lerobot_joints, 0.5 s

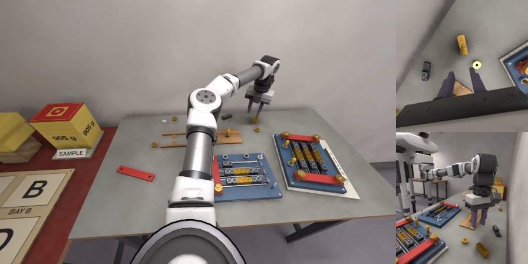R joints 7 100 95 53 78 92 -19, 797 -374 96, -1 0 -100, -65 -76 1, 35. Torso joints 608. Base. Camera 251 -12 552, 70 -11 -71, -15 -99 0
{"j1.pos": 7.3, "j2.pos": 100.2, "j3.pos": 95.1, "j4.pos": 52.8, "j5.pos": 78.4, "j6.pos": 92.0, "j7.pos": -19.3, "grip.pos": 32, "t1.pos": 608.1, "forward.pos": 0.0, "left.pos": 0.0, "turn_left.pos": 0.0}

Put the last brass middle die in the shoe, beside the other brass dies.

{"j1.pos": 7.1, "j2.pos": 100.3, "j3.pos": 95.1, "j4.pos": 53.1, "j5.pos": 78.4, "j6.pos": 92.0, "j7.pos": -19.4, "grip.pos": 32, "t1.pos": 608.2, "forward.pos": 34.0, "left.pos": -38.9, "turn_left.pos": 0.0}
